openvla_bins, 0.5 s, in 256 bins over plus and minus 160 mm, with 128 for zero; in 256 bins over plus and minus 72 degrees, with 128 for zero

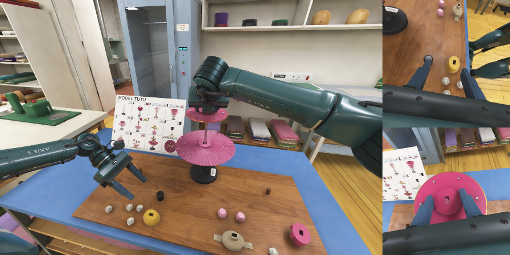R 53 -66 521, 5 20 98, 100 3 -6, 52. L -180 197 501, 71 69 12, -30 46 -83, 61. Base. Camera 527, 0 -87 -49

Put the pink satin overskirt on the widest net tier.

129 142 143 128 128 128 98 137 163 124 127 134 130 140 128 128 128
